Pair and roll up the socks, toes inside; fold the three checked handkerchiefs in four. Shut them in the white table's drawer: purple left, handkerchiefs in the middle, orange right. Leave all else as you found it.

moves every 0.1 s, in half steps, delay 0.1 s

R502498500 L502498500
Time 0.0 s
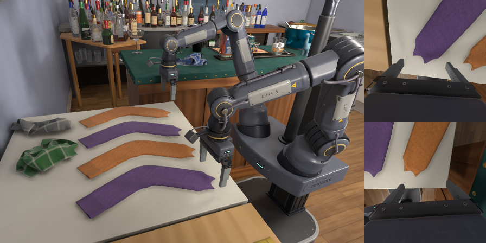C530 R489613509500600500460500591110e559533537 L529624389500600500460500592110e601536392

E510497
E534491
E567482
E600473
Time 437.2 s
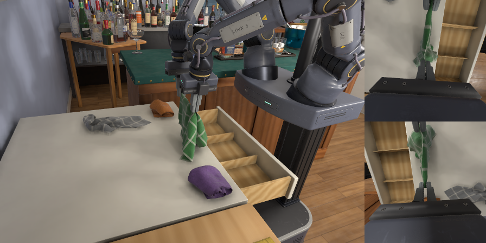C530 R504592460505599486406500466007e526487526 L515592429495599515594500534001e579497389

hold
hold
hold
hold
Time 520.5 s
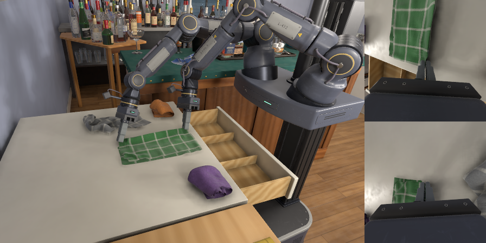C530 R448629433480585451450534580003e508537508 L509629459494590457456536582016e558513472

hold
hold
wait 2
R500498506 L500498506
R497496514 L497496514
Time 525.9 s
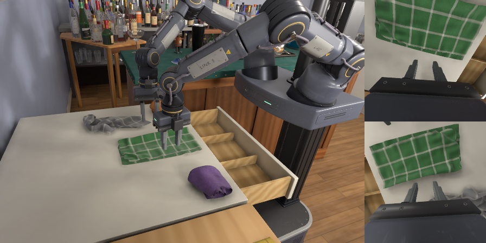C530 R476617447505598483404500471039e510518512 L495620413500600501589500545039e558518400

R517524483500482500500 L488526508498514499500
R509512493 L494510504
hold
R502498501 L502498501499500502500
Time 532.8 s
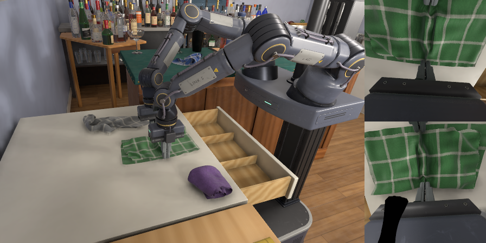C530 R479631445506599484408500462002e508528510 L492631415500600500593500537001e554527403

R504470501 L504470501
R502468501 L504468501
R502470501 L501470503e507490494
R502476501 L501476503
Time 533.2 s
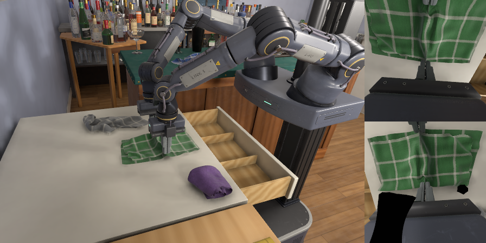C530 R479625445506599484408500461002e509524511 L492626415500600500593500537001e556523402

R502482501 L502482501
hold
R502496501 L502496501
hold
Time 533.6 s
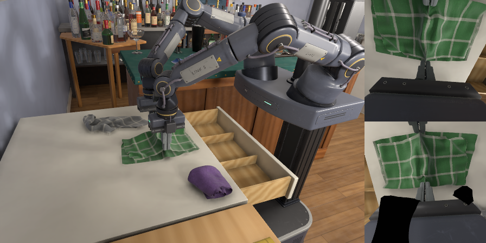C530 R479622445506599484408500462002e509522511 L492623416500600500593500537001e557521401

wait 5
R501504503 L501502503
R501508503 L500508506
R501512503 L497512507
R502516501 L497516507
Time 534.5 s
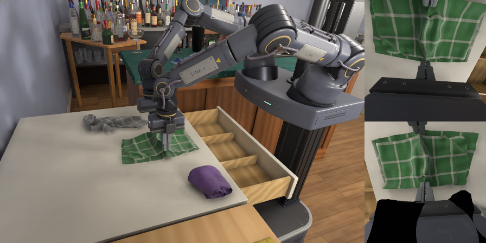C530 R479624446506599484408500462002e509523511 L492624417500600500593500537001e556522402

R502518501 L499518508
R502518501 L500518506
R502518501 L501520503
R502516501 L502518501
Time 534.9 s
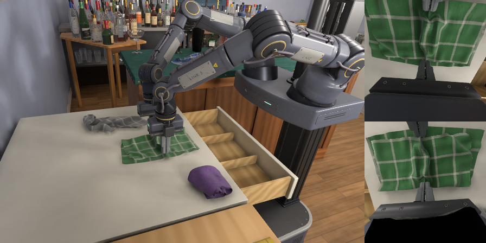C530 R479629446506599484408500462002e509526511 L491629418500600500593500537001e554525403

R502512501 L502514501
R502508501 L502510501
L504510501
hold
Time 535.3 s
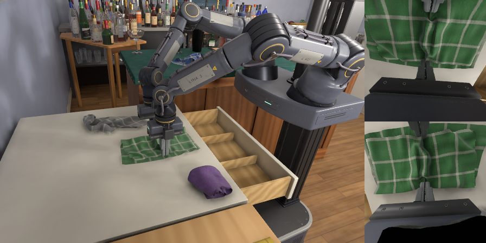C530 R479631446506599484408500462002e508527510 L491631418500600500593500537001e554527403

hold
hold
R503498499
hold
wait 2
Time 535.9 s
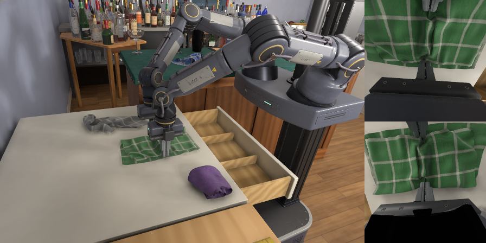C530 R479631446506599484408500462002e508527510 L491631418500600500593500537001e554527404

L502498501500500500515
hold
hold
hold
L502498501500500500518
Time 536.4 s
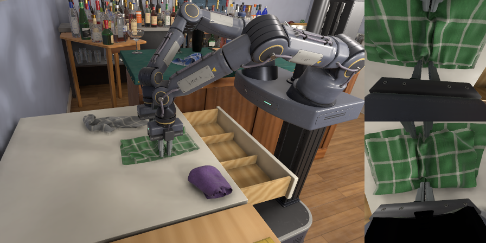C530 R479631446506599484408500462002e508527510 L491631418500600500593500537016e554527404

hold
hold
hold
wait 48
L503488499500500500503
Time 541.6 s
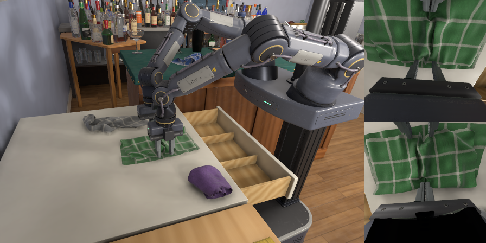C530 R479631446506599484408500462002e508527510 L491631418500600500593500537034e554527404

L504478495
L508476490
L509482486
L505488491
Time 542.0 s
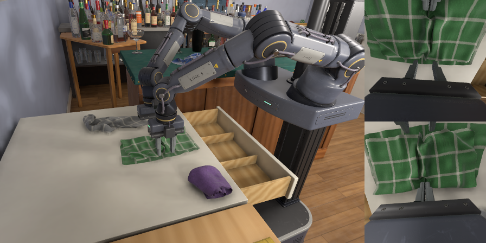C530 R479631446506599484408500462002e508527510 L492627416500600500593500537037e555524402

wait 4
L503498499
hold
hold
hold
